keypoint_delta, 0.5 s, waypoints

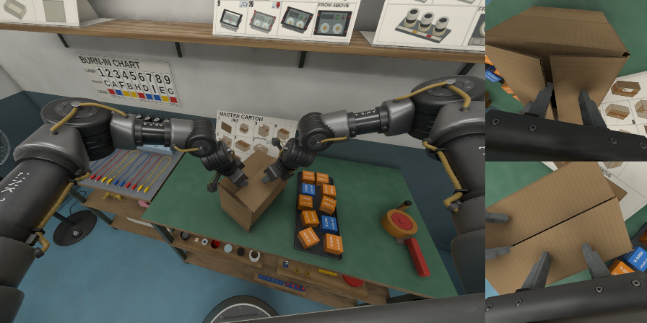R 109 543 434, -25 92 31, 80 2 60, 54. L -5 546 420, 34 90 27, -61 -1 79, 44. Base. Head -5 47. Camera 760, 0 72 69, 100 0 0

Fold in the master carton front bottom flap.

R499508497505498513500495505 L488503518524509463513491474 B500500500 E499500
